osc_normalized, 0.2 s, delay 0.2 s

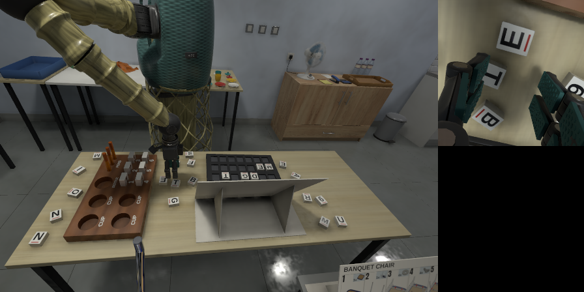R 541 -196 71, 0 1 -100, -94 35 0, 58. Base. Camera 1205 -333 705, -71 38 -59, 41 91 9

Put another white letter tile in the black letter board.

[-0.011, -0.068, -0.064, 0.000, 0.000, 0.000, -0.04, 0.000, 0.000, 0.000]
